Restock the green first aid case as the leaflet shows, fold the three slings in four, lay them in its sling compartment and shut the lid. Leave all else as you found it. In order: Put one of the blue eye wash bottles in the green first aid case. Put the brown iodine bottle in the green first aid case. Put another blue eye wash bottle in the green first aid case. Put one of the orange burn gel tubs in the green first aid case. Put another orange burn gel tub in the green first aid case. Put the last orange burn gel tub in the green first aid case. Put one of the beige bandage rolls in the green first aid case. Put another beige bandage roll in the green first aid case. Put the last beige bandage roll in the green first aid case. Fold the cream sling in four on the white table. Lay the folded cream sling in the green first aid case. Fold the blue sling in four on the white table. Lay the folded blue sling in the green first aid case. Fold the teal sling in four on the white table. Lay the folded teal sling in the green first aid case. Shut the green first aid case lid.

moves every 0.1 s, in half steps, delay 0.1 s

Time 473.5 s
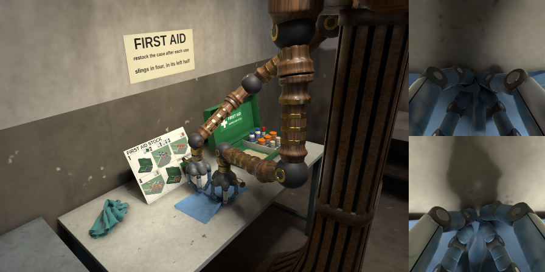C523 R483714570501600499600499504010t500488679i519500679m501517679r480500679e558583608 L514714541498600502503502400018t500515679i519500679m501477679r479500680e567622452

Rt500506500i495500500 L500506503503500500500t500494499i494500499m499506499r507500499
R510506496t500502499i494500500m499493499r501499499 L497506503t500495499i493500499m499506499r508500498
Ri494500500m499492499 L497504503501500501500t500499499i493500499m500506499r507500499
Ri493500499m499492498 L499506504503500503500i498500499m500507499r507500499
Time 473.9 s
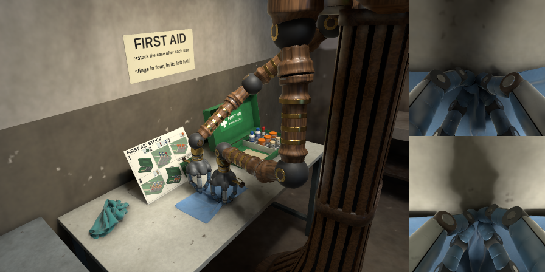C523 R483714569502600498600498503005t500490681i515500680m501514680r481500680e558583609 L514714541498600503503503400012t500512680i517500680m500480680r483500680e567622452

R504506499499500499500t500503499i497501499m499497498r502501499 L497506503m500507499r508500498
R504506499t500511494i486502491m499486491r515501493 Lm500507499r504499498
Rt500519488i475501482m499474481r527501484 Lt500493496i489499495m499509495r510499494
R506504497t500525483i466501474m499464473r534501477 Lt500484491i476499487m499521487r522499486
